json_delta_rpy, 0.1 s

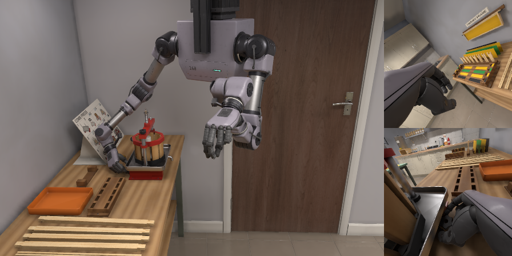R 199 -413 16, -39 57 -72, 88 46 -11, 25, tips 15 19 124, 23 74 126, 5 44 74, -11 40 66, -27 38 59. L 509 288 410, 29 6 -95, -96 0 -29, 22, tips 15 -28 124, 22 -66 126, 5 -65 125, -11 -40 66, -27 -37 60. Base. Camera 1242 718 815, -77 -53 -36, -56 83 -3

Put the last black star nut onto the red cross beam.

{"right": {"grip": 0.18, "thumb": {"thumb_x": 0.0, "thumb_y": 1.0, "thumb_z": 0.0}, "index": {"index_x": 0.0, "index_y": -2.0, "index_z": 0.0}}}
